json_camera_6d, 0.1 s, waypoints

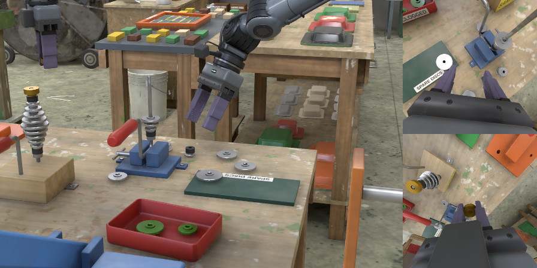R -333 -159 1309, 0 94 33, -47 -29 83, 27. L 0 -31 1317, -43 90 4, -50 -28 82, 62. Base. Camera 513, 0 -94 -33
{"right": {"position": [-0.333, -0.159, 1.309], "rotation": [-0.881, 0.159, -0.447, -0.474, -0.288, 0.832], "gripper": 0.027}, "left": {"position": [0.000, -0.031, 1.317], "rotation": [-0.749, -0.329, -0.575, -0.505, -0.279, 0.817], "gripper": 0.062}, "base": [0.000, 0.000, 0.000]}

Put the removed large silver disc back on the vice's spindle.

{"right": {"position": [-0.332, -0.159, 1.310], "rotation": [-0.881, 0.159, -0.447, -0.474, -0.289, 0.832], "gripper": 0.000}, "left": {"position": [0.047, -0.002, 1.316], "rotation": [-0.752, -0.327, -0.573, -0.502, -0.280, 0.818], "gripper": 0.063}, "base": [0.000, 0.000, 0.000]}
